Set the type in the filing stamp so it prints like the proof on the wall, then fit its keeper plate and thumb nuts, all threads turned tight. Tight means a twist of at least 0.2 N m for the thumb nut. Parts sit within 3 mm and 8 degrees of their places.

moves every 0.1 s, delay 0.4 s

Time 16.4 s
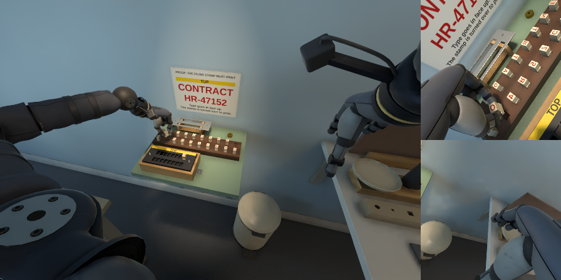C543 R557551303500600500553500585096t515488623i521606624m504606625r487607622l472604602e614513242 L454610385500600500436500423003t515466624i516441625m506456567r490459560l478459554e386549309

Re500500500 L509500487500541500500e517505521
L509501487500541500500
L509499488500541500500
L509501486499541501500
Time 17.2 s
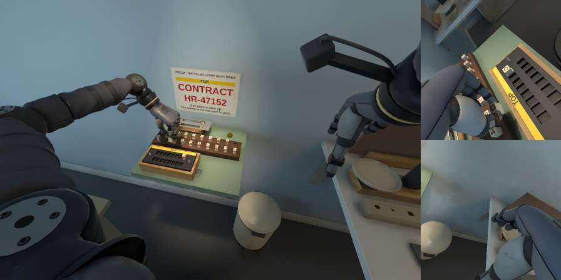C543 R557551303500600500553500585096t515488623i521606624m504606625r487607622l472604602e614513242 L462608373501600500409500542003t515466624i516441625m506456567r490459560l478459554e396553321

L510500484500540501500e523502515
L511501483500540500500e521502513
L511503483499538500500e518502510
L510505485500533501500e517504509
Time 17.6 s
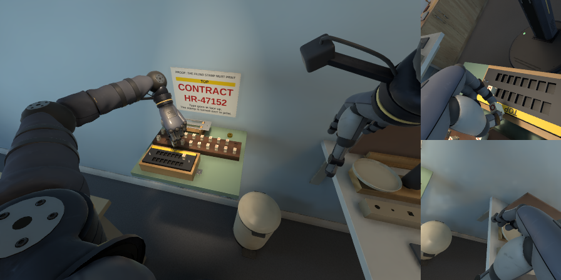C543 R557551303500600500553500585096t515488623i521606624m504606625r487607622l472604602e614513242 L466608367500600501452500588003t515466624i516441625m506456567r490459560l478459554e407555330

L506511491500521501500e512504506
L502515497500509500500
L500510500
L499503500500500500500
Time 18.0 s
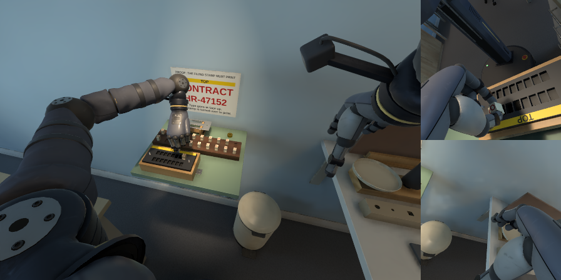C543 R557551303500600500553500585096t515488623i521606624m504606625r487607622l472604602e614513242 L471608360501600500510500600003t515466624i516441625m506456567r490459560l478459554e416556335

hold
hold
hold
L501500500500499500500
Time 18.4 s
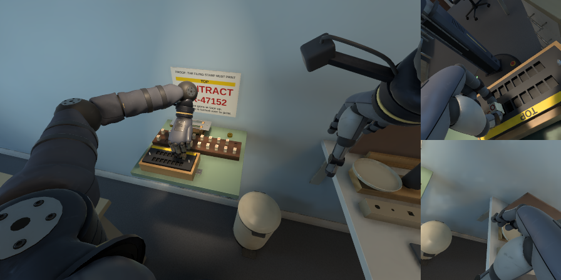C543 R557550303500600500553500585096t515488623i521606624m504606625r487607622l472604602e614513242 L472613358500600500523500597003t515466624i516441625m506456567r490459560l478459554e419557337

L501501500
L501503500
L500504500
L500505500
